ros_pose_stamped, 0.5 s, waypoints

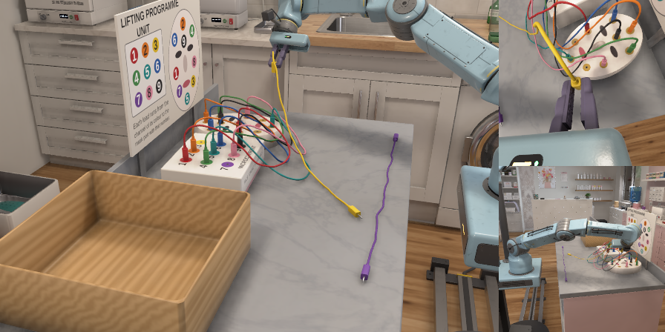R 686 -205 186, 12 72 -68, 99 -16 1, 11. Base. Camera 342 1142 554, 26 -86 -44, -96 -29 0
pose: {position: {x: 0.6860, y: -0.2051, z: 0.1855}, orientation: {x: -0.698, y: -0.596, z: -0.305, w: 0.255}}
gripper: {position: 0.0108}
base: {forward: 0.0000, left: 0.0000, turn_left: 0.000}

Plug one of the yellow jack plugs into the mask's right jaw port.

pose: {position: {x: 0.6916, y: -0.2012, z: 0.1695}, orientation: {x: -0.681, y: -0.569, z: -0.355, w: 0.293}}
gripper: {position: 0.0000}
base: {forward: 0.0000, left: -0.0001, turn_left: 0.000}
